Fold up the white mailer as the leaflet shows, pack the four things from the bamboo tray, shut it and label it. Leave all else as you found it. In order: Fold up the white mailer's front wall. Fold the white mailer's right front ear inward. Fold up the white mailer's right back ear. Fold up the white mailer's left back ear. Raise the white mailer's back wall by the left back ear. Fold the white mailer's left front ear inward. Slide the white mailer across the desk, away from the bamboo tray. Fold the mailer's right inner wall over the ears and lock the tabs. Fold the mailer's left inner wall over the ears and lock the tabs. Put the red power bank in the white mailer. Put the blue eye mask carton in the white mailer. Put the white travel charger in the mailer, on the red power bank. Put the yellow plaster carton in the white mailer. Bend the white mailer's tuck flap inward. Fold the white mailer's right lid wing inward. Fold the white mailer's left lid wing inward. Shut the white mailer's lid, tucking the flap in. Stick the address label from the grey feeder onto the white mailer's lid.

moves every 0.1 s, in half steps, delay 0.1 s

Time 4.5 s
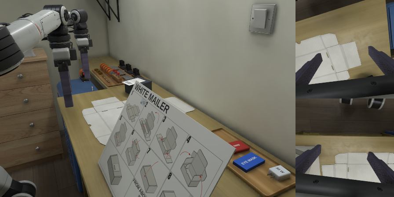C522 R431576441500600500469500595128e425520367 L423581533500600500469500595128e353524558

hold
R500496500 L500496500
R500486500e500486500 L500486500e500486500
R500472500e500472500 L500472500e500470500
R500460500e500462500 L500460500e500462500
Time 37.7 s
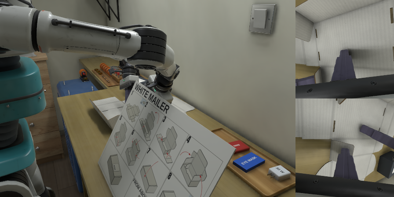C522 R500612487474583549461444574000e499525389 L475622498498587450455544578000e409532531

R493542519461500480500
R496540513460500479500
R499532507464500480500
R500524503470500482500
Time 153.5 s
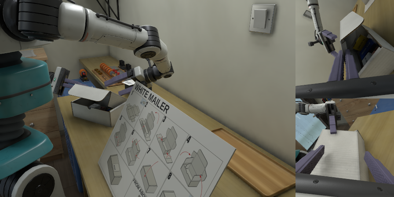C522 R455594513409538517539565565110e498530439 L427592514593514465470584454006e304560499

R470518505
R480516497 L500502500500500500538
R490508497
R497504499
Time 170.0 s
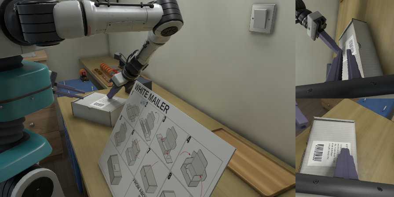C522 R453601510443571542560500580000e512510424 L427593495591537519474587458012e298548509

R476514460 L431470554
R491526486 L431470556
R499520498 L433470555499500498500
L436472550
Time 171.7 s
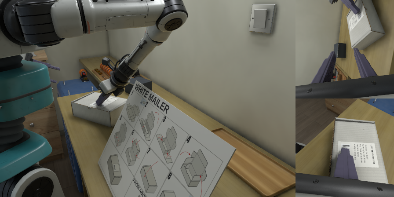C522 R443603495443570543560499580000e514507420 L394578520591537519474587458050e276504500

R512438498497500499540
R542426493500500500540
R575438484500500500540
R593448480500500500540
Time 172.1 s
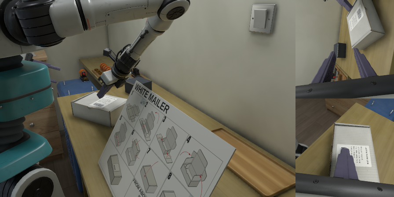C522 R447593494444571543560500580002e515499414 L394578521591537519474587458050e276504500

R601454479500500500527e518528406
R604458480e513536410
R601464479
R559476486
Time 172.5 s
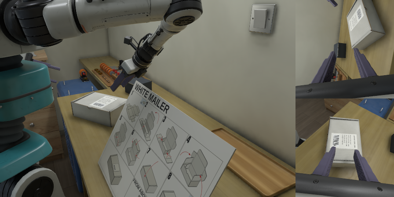C522 R469582489444571543560499580050e519502394 L394578521591537519474587458050e276504500

R518492497
hold
hold
hold
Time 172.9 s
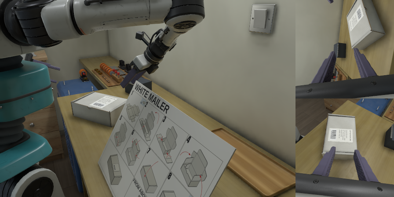C522 R477579487444571543560499580050e519503389 L394578521591537519474587458050e276504500

hold
hold
hold
hold
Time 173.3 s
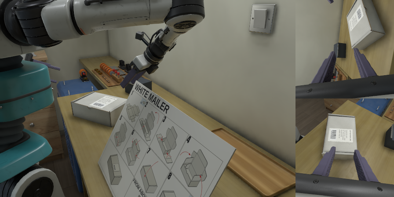C522 R477579487444571543560500580050e519503389 L394578521591537519474587458050e276504500

hold
hold
hold
hold
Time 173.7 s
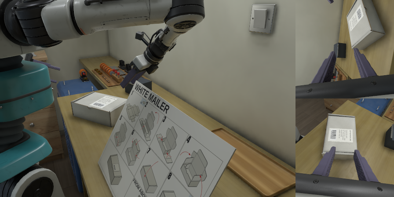C522 R477579487444571543560500580050e519503390 L394578521591537519474587458050e276504500

done
